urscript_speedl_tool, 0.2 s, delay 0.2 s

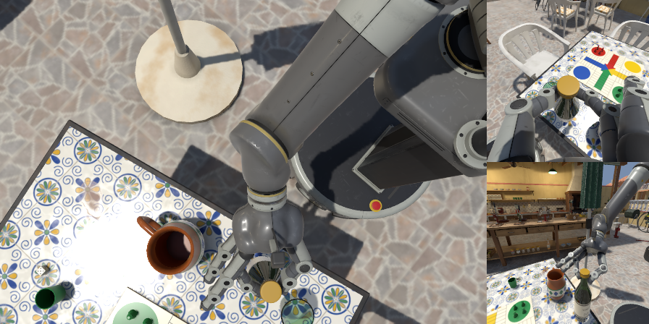R 51 674 -122, 5 58 -82, -100 0 -7, 20, tips 0 -23 175, 30 107 171, 0 20 177, -30 106 171. Camera 960, 1 99 14, 100 -1 0

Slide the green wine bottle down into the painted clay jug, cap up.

speedl(in_tool([0.183, 0.027, -0.140, 0.00, 0.00, 0.00]), a=5)
rq_move(246)
set_thumb([0.000, 0.000, 0.000])
set_index([0.000, 0.000, 0.000])
set_middle([0.000, 0.000, 0.000])
set_ring([0.000, -0.007, 0.002])
